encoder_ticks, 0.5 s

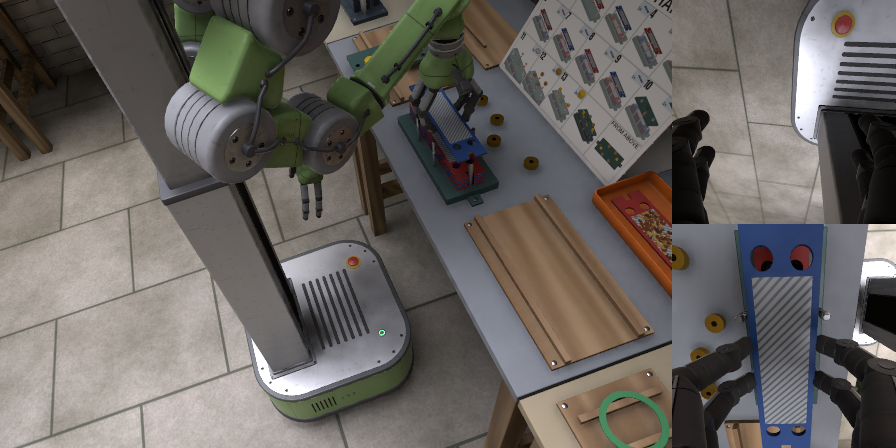R joints -27 -48 87 70 124 142 -27, 356 -57 904, 0 -1 -100, -100 1 0, 50, tips 19 -33 146, 18 33 146, -18 33 146, -18 -33 146. L joints -17 -32 -1 80 17 -74 129, 66 215 525, -24 12 -96, -2 -99 -12, 126, tips 18 74 147, 18 -74 147, -18 -74 147, -18 74 147. Torso joints 720. Base. Camera 21 -769 1601, 7 62 -78, 94 -30 -15
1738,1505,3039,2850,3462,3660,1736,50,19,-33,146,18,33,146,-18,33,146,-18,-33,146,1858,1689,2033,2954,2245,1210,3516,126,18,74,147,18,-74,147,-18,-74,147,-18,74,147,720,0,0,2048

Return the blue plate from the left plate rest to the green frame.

1734,1522,3002,2856,3482,3634,1754,35,19,-16,141,18,8,139,-18,8,139,-18,-9,139,1858,1689,2033,2954,2245,1211,3516,126,18,74,147,18,-74,147,-18,-74,147,-18,74,147,720,0,0,2048
